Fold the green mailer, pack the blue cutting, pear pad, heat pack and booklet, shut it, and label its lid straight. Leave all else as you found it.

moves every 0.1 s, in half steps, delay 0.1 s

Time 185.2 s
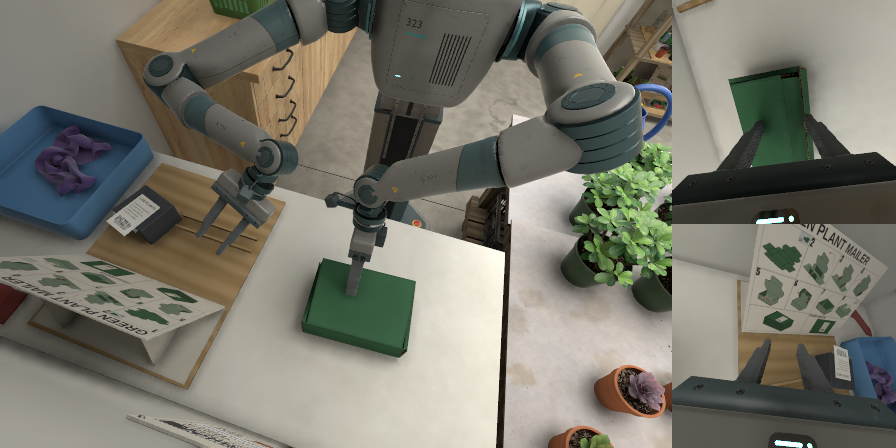C558 R431676342438573470425458551048e412626420 L521692330494596473522528594078e594578340

R402500526541528509500e507468473 L506520521540500492500
R403500522541528509500e507454464 L504520514534500492500
R401502521541526509500e508444461 L503518509529500494503
R402504519541526509500e515444452 L502518507
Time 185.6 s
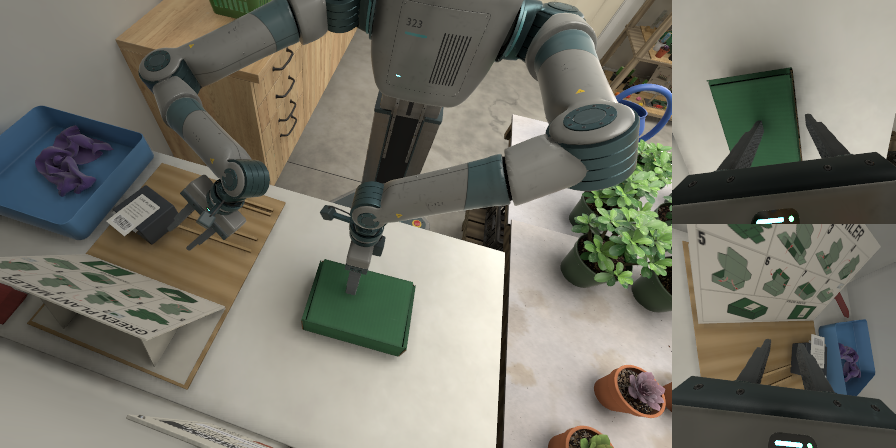C558 R415677345432574499436442550048e413619415 L522695333499600494522506597078e596585338

R401504515541526509500e524450445 L503518505
R402506511541526509500e536458432 L503512503
R403506509541526509500e547468425
R403504507539526510500e556486423
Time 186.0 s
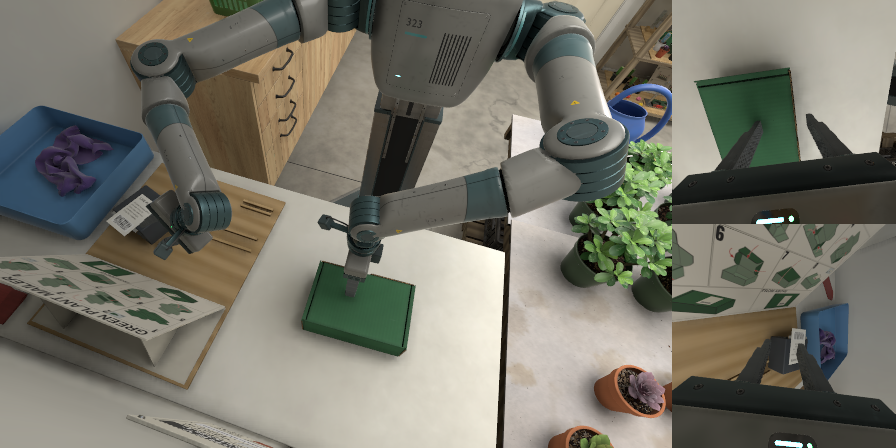C558 R397679348431567528446427543048e417611406 L522698333500600499522501598081e596588338

R410504507537524510500e563510421
R436502505525516506500
R467498504513508504500
hold
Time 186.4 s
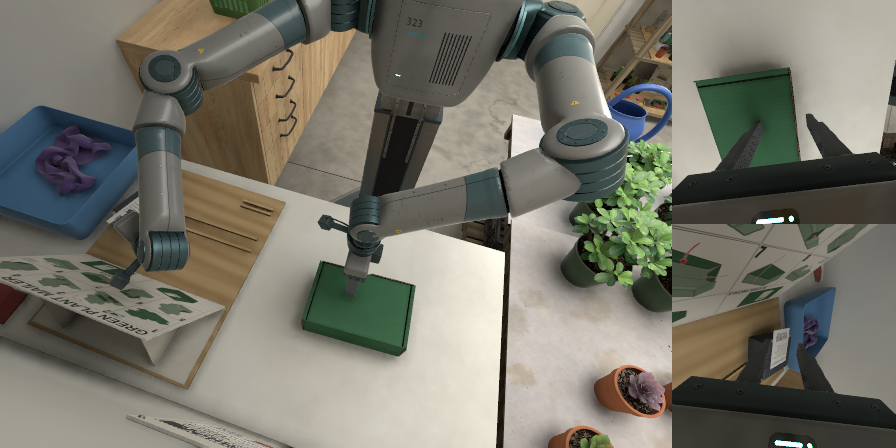C558 R383680349434557549454418534048e425612396 L522698333500600499522501598081e596588338

hold
hold
hold
hold
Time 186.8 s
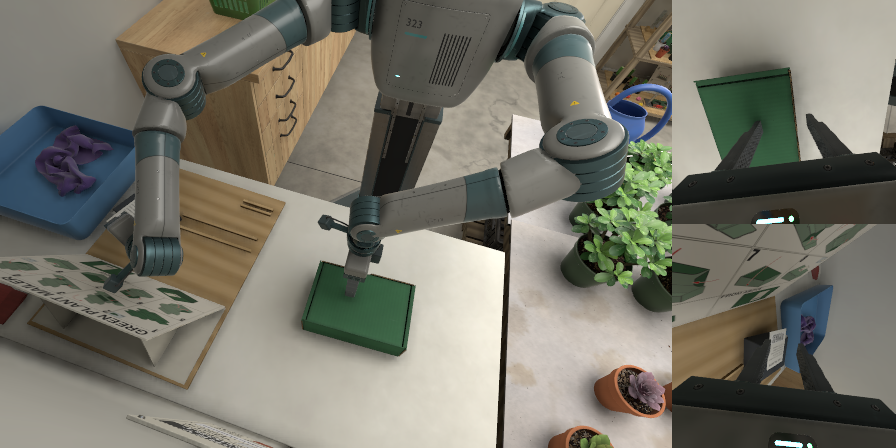C558 R382680349434556550455417533048e425612396 L522698333500600499522501598081e596588338

hold
R504496501
R506496502
hold
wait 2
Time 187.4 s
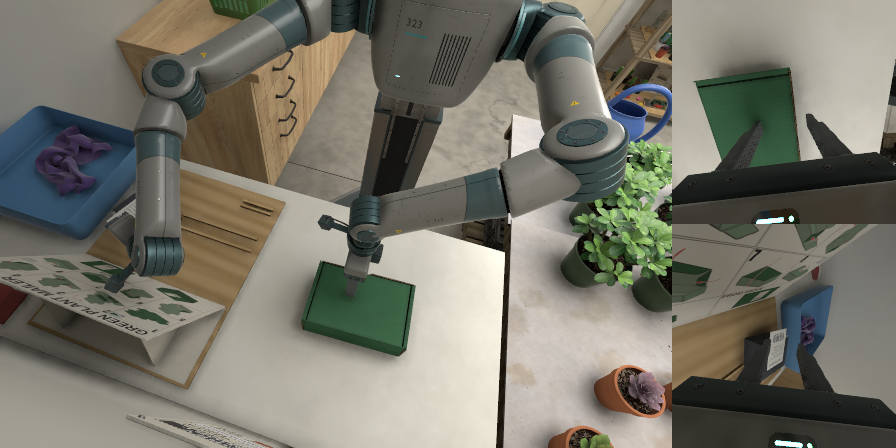C558 R383679349434556550455417533048e425612396 L522698333500600499522501598081e596588338

R491524510 L503486503
R479550519500500500495 L503470503e499484502
R468568528 L502456501e501474503
R466566529500498500493 L502448501
R466552529 L501448503
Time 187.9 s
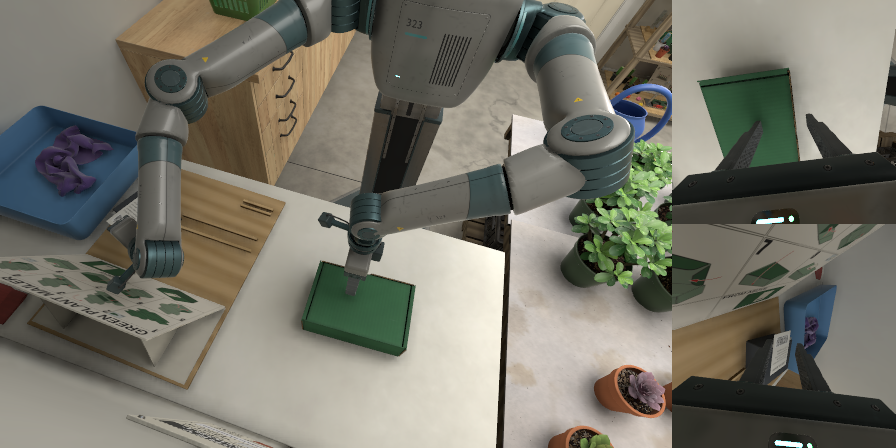C558 R379688351434556550455417533036e425617397 L522693333500600500522500597081e597583338

R468540528498498499494 L504450501
R468530528 L504450501
R471526526 L504454501
R479516519 L501466503
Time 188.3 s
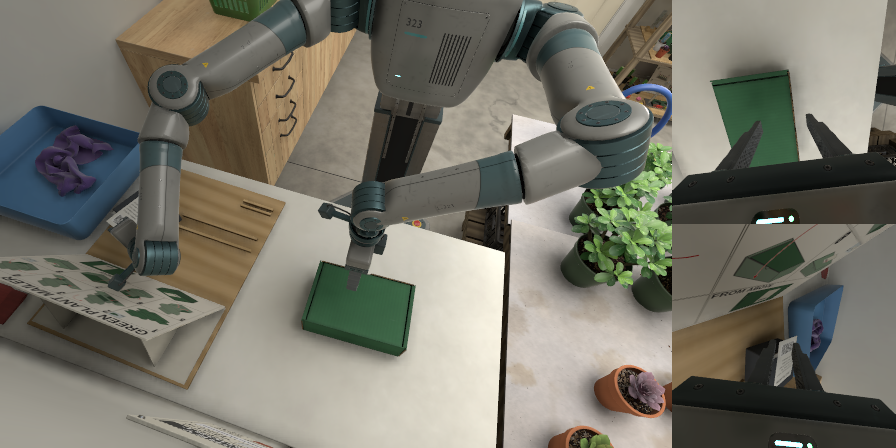C558 R373695356433556549455417533030e423620401 L522685333500600500522500597081e599579339

hold
R499500504
R501496503500500500470
hold
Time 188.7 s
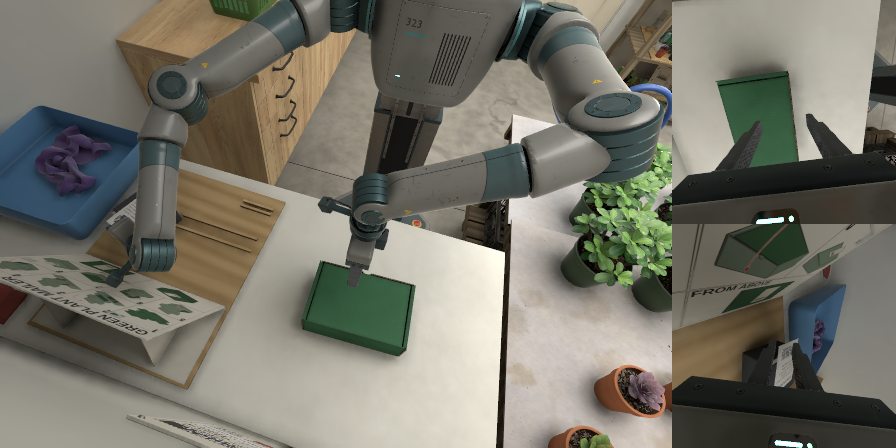C558 R371697357433556549454417533028e422621401 L522682333500600500522500597081e599578339

hold
R506504502
R506500502
R506476502 L502498501
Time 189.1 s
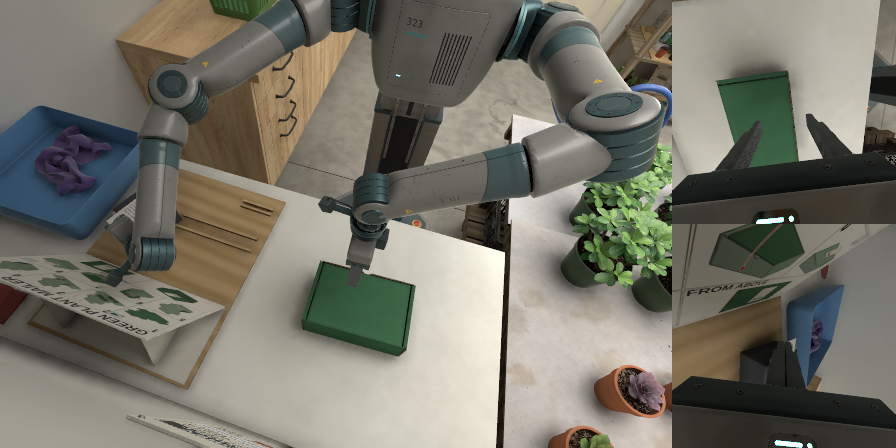C558 R370696358433555549455417532000e422621401 L522682333500600500522500597081e599578339

R506444502498502499500
R506404502e481448507
R506386502e480438510
R505410504
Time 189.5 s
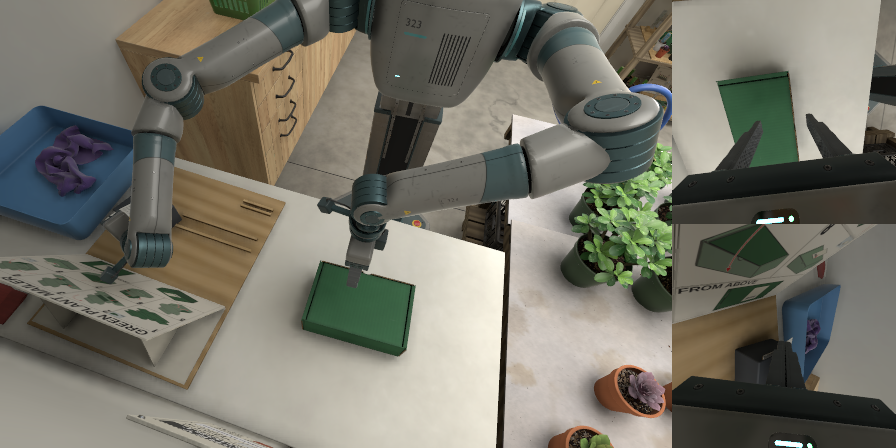C558 R371687357433556549455417533000e419613404 L522682333500600500522500597081e599578339

hold
R501482503
hold
hold
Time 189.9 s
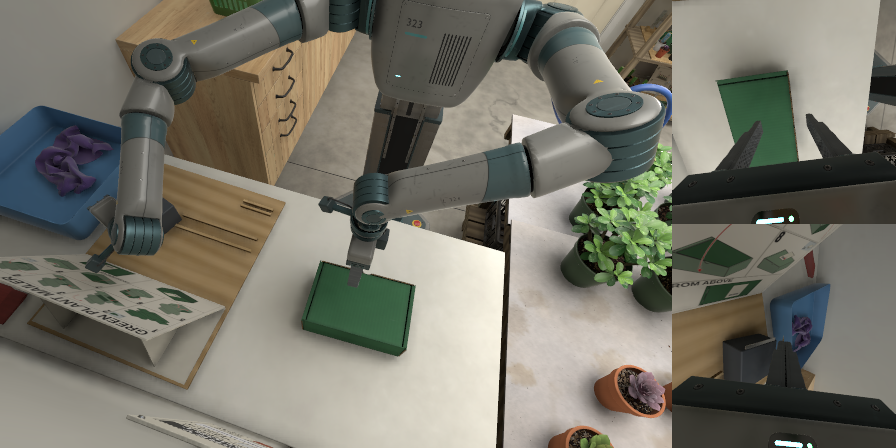C558 R371678358433556549455417533000e418610405 L522682333500600500522500597081e599578339

hold
hold
hold
R503496503
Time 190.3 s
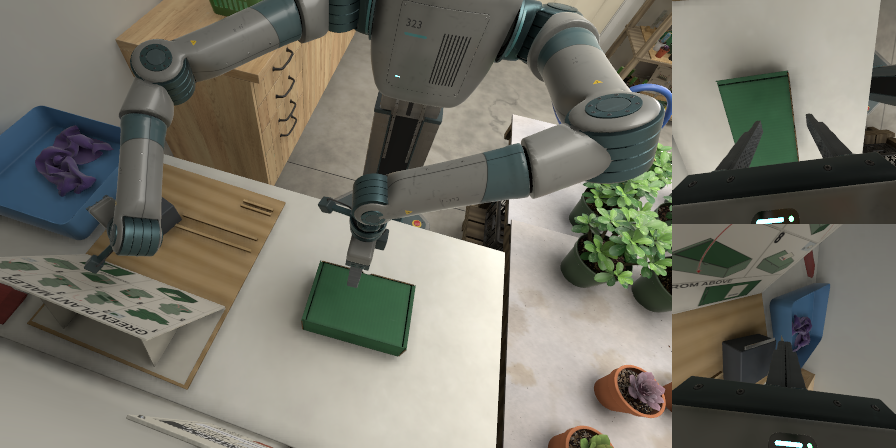C558 R371678358433556549455417533000e418610405 L522682333500600500522500597081e599578339

hold
hold
R525492495500484500500 L505498491500484500500e494504500
R548488488498468499500 L504496480500468500500e496502501
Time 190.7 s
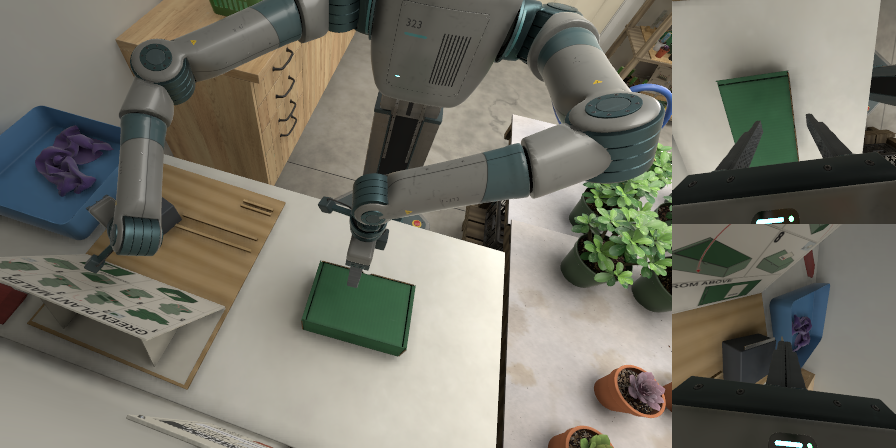C558 R371678358433556549455417533000e417610405 L522682333500600500522500598081e599578339

R566486483499456497500 L505496472500456500500e496502501
R571486482499452497500 L505496470500454500500e494506500
R573486481501452498500 L504498468500452500500e491504501
R574488479501452498500 L504498468500452500503
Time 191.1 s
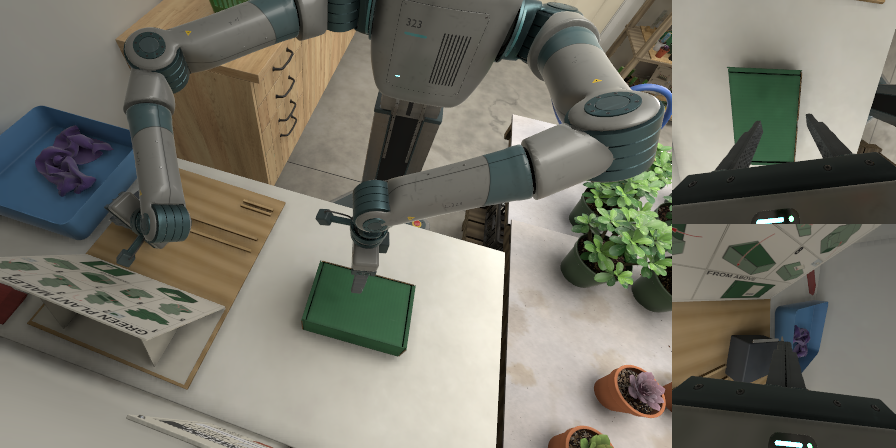C558 R381676354424557531447418521000e413606412 L522682328500600500498500600081e599577339

R574486477501452498500 L502496467500452500500
R574486479499452497500 L504496468500452500500
R575488482499452497500 L503496470499452502500
R575490482501452498500 L503498470497452501500
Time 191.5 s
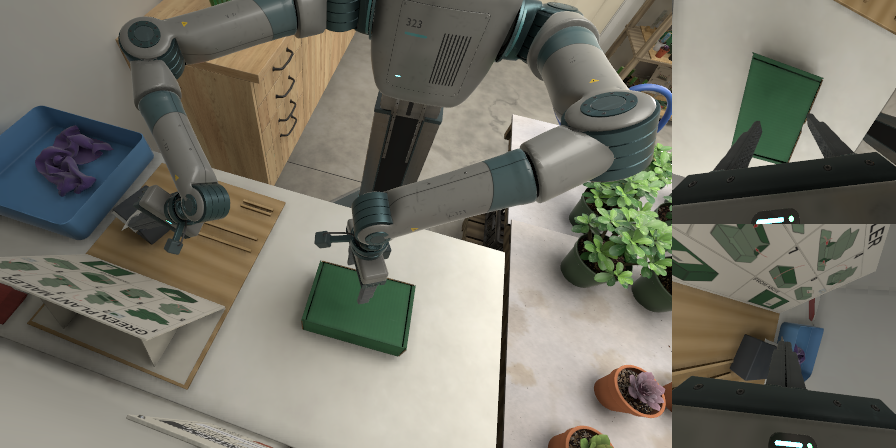C558 R393675350419558508442418506000e410604416 L522682322500600501470499595084e598578339

R575490482501452498500e494488511 L504498468498452499500e491504503
R573490481500454500500 L504498468500452500503e484504503
R573492481500452500500 L504496468500452500500
R573496481499452502500 L503496470500452500500
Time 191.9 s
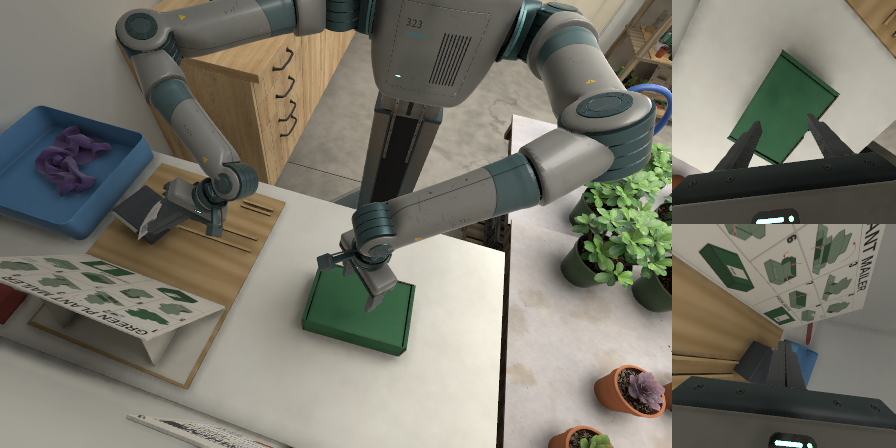C558 R405673347420558485443419489000e409603419 L522682317500600500444500583087e596578339

R572494483499452502500 L505496470498454499500
R574494484499452502500 L504496468498452499500
R574494484497452501500 L504496468499452502500
R576496484497452501500e494494513 L504496468499452502503
